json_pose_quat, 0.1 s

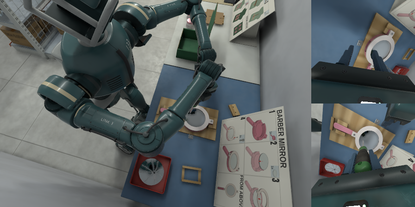R 433 80 211, 1 0 -100, 65 76 1, 33. L 440 211 100, 22 -26 -94, 37 -87 33, 52. Base. Camera 428 -308 856, -20 40 -89, 89 46 1
{"right": {"position": [0.433, 0.080, 0.211], "rotation": [0.005, 0.344, 0.939, 0.001], "gripper": 0.033}, "left": {"position": [0.440, 0.211, 0.100], "rotation": [0.152, 0.964, 0.204, 0.082], "gripper": 0.052}, "base": [0.000, 0.000, 0.000]}

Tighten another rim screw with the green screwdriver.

{"right": {"position": [0.412, 0.075, 0.212], "rotation": [0.001, 0.124, 0.992, -0.006], "gripper": 0.000}, "left": {"rotation": [0.153, 0.963, 0.205, 0.082]}}
